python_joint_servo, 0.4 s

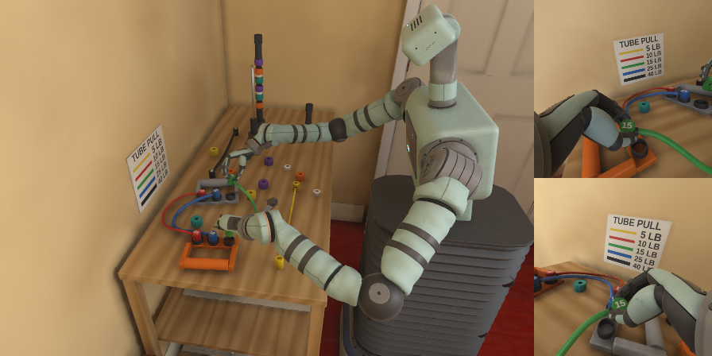R joints 55 30 -31 79 62 -47 52, 671 -50 91, 11 63 -77, 97 8 21, 17, tips 12 23 105, 19 50 106, 3 54 105. L joints 36 52 -23 101 63 -45 62, 608 205 92, 22 -60 -77, -97 -8 -21, 18, tips 12 -22 104, 17 -52 105, 4 -54 105. Torso joints 180. Base. Camera 362 967 773, 15 -82 -55, -98 -17 -1
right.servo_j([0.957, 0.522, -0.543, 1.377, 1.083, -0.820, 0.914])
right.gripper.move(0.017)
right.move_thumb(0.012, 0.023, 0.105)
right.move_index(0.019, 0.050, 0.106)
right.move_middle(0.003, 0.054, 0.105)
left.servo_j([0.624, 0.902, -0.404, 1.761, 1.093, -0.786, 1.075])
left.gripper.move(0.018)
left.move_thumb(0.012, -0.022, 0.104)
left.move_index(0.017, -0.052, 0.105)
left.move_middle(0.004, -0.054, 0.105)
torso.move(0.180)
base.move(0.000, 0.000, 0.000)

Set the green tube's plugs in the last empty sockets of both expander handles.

right.servo_j([0.956, 0.458, -0.565, 1.291, 1.030, -0.747, 0.869])
right.gripper.move(0.002)
right.move_thumb(0.014, 0.045, 0.097)
right.move_index(0.017, 0.035, 0.100)
right.move_middle(0.004, 0.049, 0.103)
left.servo_j([0.639, 0.827, -0.437, 1.678, 1.034, -0.740, 1.034])
left.gripper.move(0.003)
left.move_thumb(0.015, -0.042, 0.098)
left.move_index(0.017, -0.038, 0.100)
left.move_middle(0.004, -0.048, 0.102)
